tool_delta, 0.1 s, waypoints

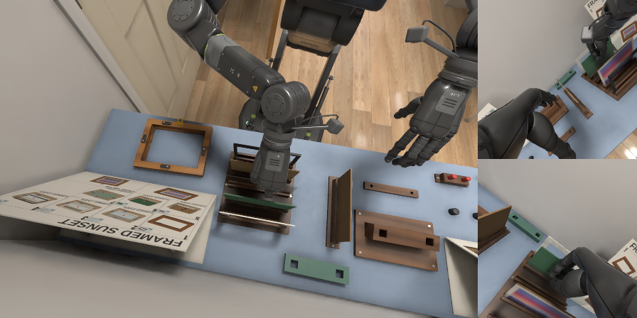R 87 550 141, 0 100 1, -18 1 -98, 0, tips 15 41 124, 24 53 126, 7 54 125, -9 40 60, -21 39 55. L 355 454 225, 0 100 0, 35 0 94, 96, tips 15 12 123, 21 -106 124, 4 -106 125, -13 -107 122, -28 -104 102. Base. Camera 1446, 1 94 35, 100 -1 0

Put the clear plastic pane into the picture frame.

R500500500500500501501t501515494i497491496m499495497r500501497l500501498 L500500500500500500500 B500500500
